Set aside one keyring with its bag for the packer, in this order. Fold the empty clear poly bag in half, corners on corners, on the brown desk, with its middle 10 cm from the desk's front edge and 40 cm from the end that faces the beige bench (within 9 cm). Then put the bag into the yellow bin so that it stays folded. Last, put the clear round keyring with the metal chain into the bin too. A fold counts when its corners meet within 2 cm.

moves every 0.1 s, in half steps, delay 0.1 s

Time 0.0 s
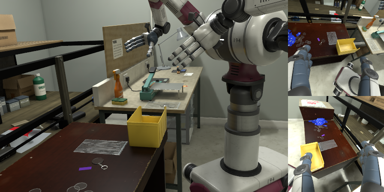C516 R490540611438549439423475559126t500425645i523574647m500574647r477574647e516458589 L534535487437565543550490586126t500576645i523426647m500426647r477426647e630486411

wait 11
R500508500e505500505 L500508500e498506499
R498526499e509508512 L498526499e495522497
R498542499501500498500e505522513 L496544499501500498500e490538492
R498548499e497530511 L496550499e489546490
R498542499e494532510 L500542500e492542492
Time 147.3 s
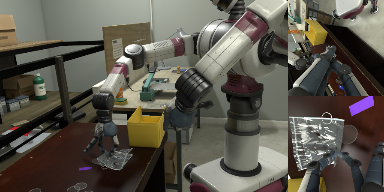C516 R454638513500600500403500525000t500490646i523600632m500507648r477599633e486544576 L519586449484574565517567427000t500475636i523491656m500467656r477491656e588492422

Rr500495504
Rr500495504
Ri500499500r500495504 Lt500493495
Rr500497502
Lt500492494
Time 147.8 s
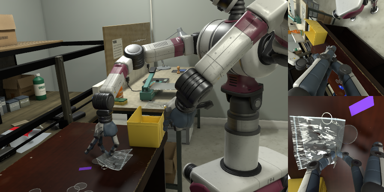C516 R454638513500600500403500525000t500490646i523595636m500508648r477593637e486544576 L519586449484574565517567427000t500476636i523491656m500468656r477491656e588492422

Lt500491492
Ri500504497 Lt500494495m500514498
Lt500493495
hold
Lt500494495
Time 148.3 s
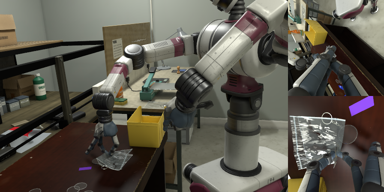C516 R454638513500600500403500525000t500490646i523593637m500508648r477591638e486544576 L519586449484574565517567427000t500474636i523491656m500467656r477491656e588492422

Lt500494494m500514499
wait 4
Lt500494495
hold
hold
hold
Lt500494495
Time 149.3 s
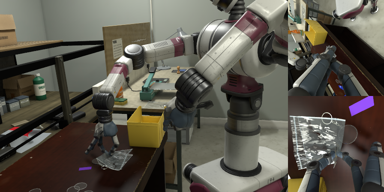C516 R454638513500600500403500525000t500490646i523594637m500508648r477591638e486544576 L519586449484574565517567427000t500474636i523491656m500467656r477491656e588492422

hold
hold
Lm500514498
hold
hold
Lm500514499
hold
hold
Lt500494494m500514500
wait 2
R502488500 Lm500519497
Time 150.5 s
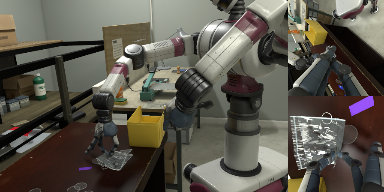C516 R454638513500600500403500525000t500490646i523594637m500508648r477591638e486544576 L519586449484574565517567427000t500475636i523491656m500466656r477491656e588492422

R506474499 Lt500494495m500515498
R506468499 Lt500493494
R506468499 Lm500513499
R507462494 Lt500495495
R510456491 Lt500494495
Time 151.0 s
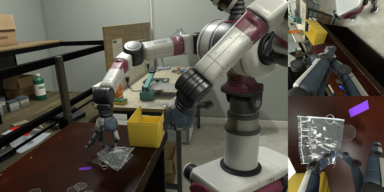C516 R455631513500600500403500525000t500490646i523594637m500508648r477591638e485540578 L519586449484574565517567427000t500475636i523491656m500467656r477491656e588492422

R511446487
R514440484 Lt500493495
R514436482 Lt500492494
R514438482 Lt500495496m500514498
R513446484 Lt500495496
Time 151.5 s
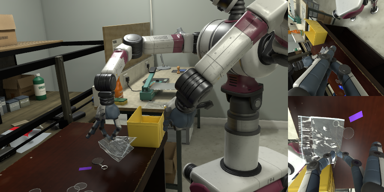C516 R458616509500600500403500525000t500490646i523594637m500508648r477591638e485531579 L519586449484574565517567427000t500474636i523491656m500467656r477491656e588492422

R509458487
R506476492
R503492497 Lm500514499
Lt500495495
hold
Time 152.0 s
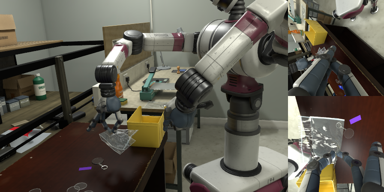C516 R460608507500600500403500525000t500490646i523594637m500508648r477591638e485526578 L519586449484574565517567427000t500474636i523491656m500467656r477491656e588492422

Lm500514500
Lt500495495
hold
Lm500515499
Lt500494495m500514499
Lm500514498
Lt500492493m500517497
Lt500493494m500514498
Lt500494495m500513499
Lt500494495
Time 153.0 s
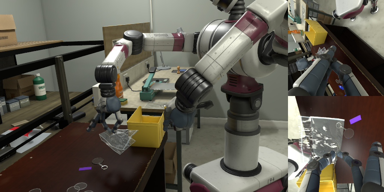C516 R460608507500600500403500525000t500490646i523594637m500508648r477591638e485526578 L519586449484574565517567427000t500475636i523491656m500468656r477491656e588492422

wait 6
Lt500494496
hold
Lm500514498
Lt500494495
Lt500495495m500514499
hold
Lt500495495
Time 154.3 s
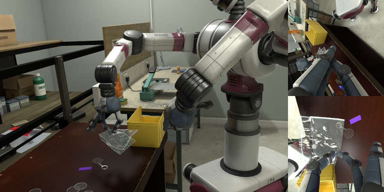C516 R460608507500600500403500525000t500490646i523594636m500508648r477591638e485526578 L519586449484574565517567427000t500475636i523491656m500467656r477491656e588492422

hold
hold
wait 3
Lt500494496
Lm500514498
hold
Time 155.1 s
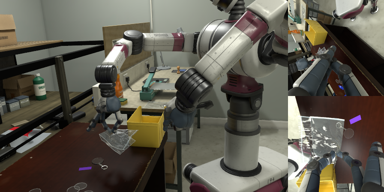C516 R460608507500600500403500525000t500490646i523594636m500508648r477591638e485526578 L519586449484574565517567427000t500475636i523491656m500468656r477491656e588492422

Lt500494494
Lt500495495m500514499
hold
Lt500495495
Lm500514500
hold
Lm500514499
Lm500517498
Lt500493494m500516497
Lt500492494m500513498
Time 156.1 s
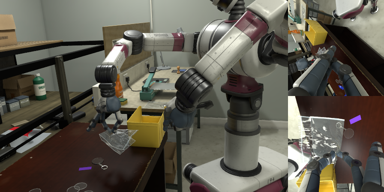C516 R460608507500600500403500525000t500490646i523594636m500508648r477591638e485526578 L519586449484574565517567427000t500476636i523491656m500468657r477491656e588492422

Lt500493495
Lm500513499
Lt500493494
hold
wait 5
Lt500493495
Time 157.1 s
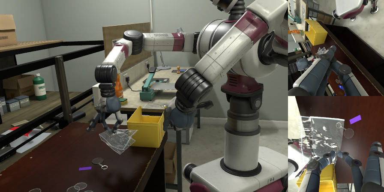C516 R460608507500600500403500525000t500490646i523594636m500508648r477591638e485526578 L519586449484574565517567427000t500475636i523491656m500467656r477491656e588492422

hold
Lm500514498
hold
hold
Lm500514499
Lt500494494
hold
Lm500515500
hold
Lm500515499
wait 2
R500500500500502500500 Lt500494495
R503500497500510500500
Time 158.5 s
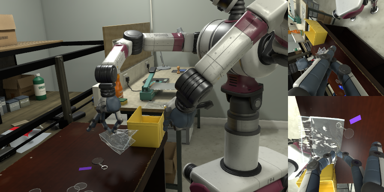C516 R460608507500600500403500525000t500490646i523594636m500508648r477591638e485526578 L519586449484574565517567427000t500475636i523491656m500467656r477491656e588492422

R507498496500518500500 Lm500514498
R513498495500526500500
R515498494500532500500 Lm500514498
R517498494500536500500
R516498492500538500500 Lm500514499
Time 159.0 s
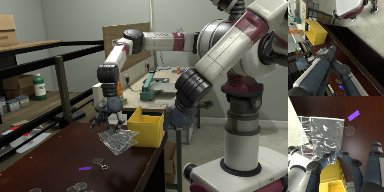C516 R463608505500600500411500545000t500490646i523594636m500508648r477591638e485525578 L519586449484574565517567427000t500475636i523491656m500467656r477491656e588492422

R516498492500538500500 Lt500494494
R515498494500536500500
R515498494500536500500
R517498494500536500500 Lt500494495
R516498492500536500500e501500498
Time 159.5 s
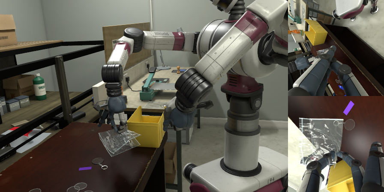C516 R467607504500600500432500573000t500490646i523594636m500508648r477591638e486524577 L519586449484574565517567427000t500475636i523491656m500467656r477491656e588492422

R518498491500536500500
R519498493500536500500 Lt500493494
R519498493500536500500 Lt500495496
R521498493500538500500 Lt500493495
R521498493500538500500
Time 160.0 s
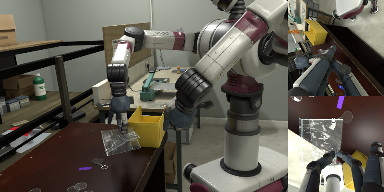C516 R472607502500600500460500592000t500490646i523594636m500508648r477591638e486522575 L519586449484574565517567427000t500475636i523491656m500467656r477491656e588492422

R520498491500536500500 Lt500494495
R520498491500536500500
R521498493500536500500 Lt500494494
R521498493500536500500 Lm500514499
R521498493500536498500
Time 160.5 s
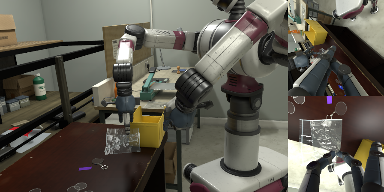C516 R478606499500600500493500600000t500490646i523594636m500508648r477591638e487520574 L519586449484574565517567427000t500474636i523491656m500467656r477491656e588492422

R521498493500536498500
R521498493500536500500
R522498490502538500500 Lt500494495
R524498490503536497500
R524500490507536494500
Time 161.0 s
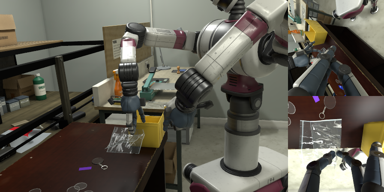C516 R483606497501600501527499596000t500490646i523594636m500508648r477591638e488518571 L519586449484574565517567427000t500474636i523491656m500467656r477491656e588492422

R525500492508536492500
R529500491508534492500 Lm500515498
R529500491508534492500 Lt500494495
R528500489510534491500
R526500489510534491500
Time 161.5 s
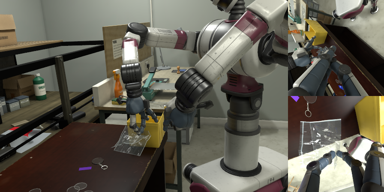C516 R490606495508600506553491584000t500490646i523594636m500508648r477591638e490518565 L519586449484575565517567427000t500475636i523491656m500467656r477491656e588492422

R526500489508534492500 Lm500514499
R527500491508534492500
R527500491510534491500 Lt500494494
R529500491510534491500 Lm500514500
R527502491508534492500
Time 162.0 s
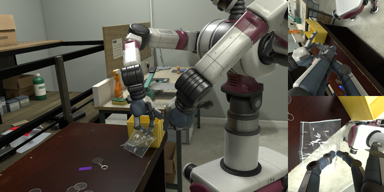C516 R498606492519598511577478560000t500490646i523594636m500508648r477591638e491519560 L519586449484575565517567427000t500474636i523491656m500467656r477491656e588492422

R527502493508534490500 Lm500514499
R527504491509534487500 Lm500515498
R527506491509532485500 Lt500494495m500518497
R525510492506530482500 Lm500514498
R523512494503530479500 Lt500494496
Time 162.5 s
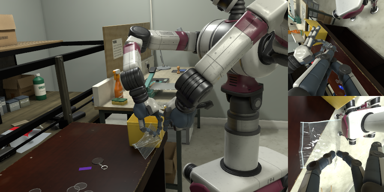C516 R506607490533594511588465531000t500490646i523594636m500508648r477591638e492522557 L519586449484574565517567427000t500475636i523491656m500468656r477491656e588492422

R521514495502528477500 Lt500494495m500513499
R524518496504526474500 Lt500493494
R523518494504528474500
R523518494502528477500
R522520497502526477500
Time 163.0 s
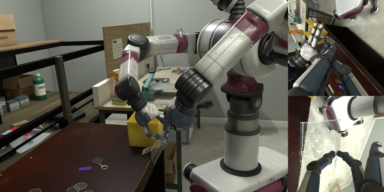C516 R512611488555584502584445507000t500490646i523594636m500508648r477591638e490531560 L519586449484574565517567427000t500475636i523491656m500467656r477491656e588492422

R520532497502524475500 Lt500494495
R514546497502522475500
R506560499501514479500
R500566500498506484500
R498560500497502488500
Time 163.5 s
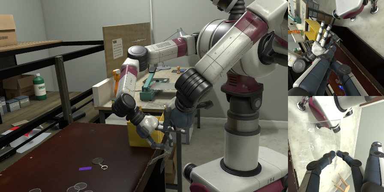C516 R516622487570571493570429492000t500490646i523594636m500507648r477591638e490544562 L519586449484575565517567427000t500475636i523491656m500467656r477491656e588492422

R496548501498502492500
R498526500499500496500 Lm500514498
hold
R500502500
Lm500514499
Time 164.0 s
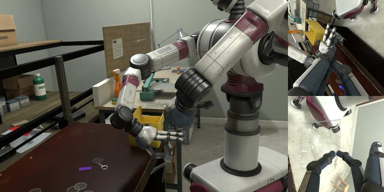C516 R516630487574567491566425493000t500490646i523594636m500507648r477591638e493554560 L519586449484575565517567427000t500475636i523491656m500467655r477491656e588492422

hold
hold
Lt500494494m500514500
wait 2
Lm500515499
Lt500493494
Lt500494495m500515498
Lm500518497
Lt500493494m500514498
hold
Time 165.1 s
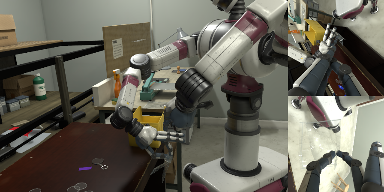C516 R516630487574567491567426493000t500490646i523594636m500507648r477591638e493554560 L519586449484574565517567427000t500475636i523491656m500468656r477491656e588492422

Lt500494495
hold
Lt500495496
Lt500494495
Lt500493494
Lm500513499
hold
hold
Lm500514499
hold
hold
Lt500494495
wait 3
Lt500493495m500514498
hold
hold
Lt500494495
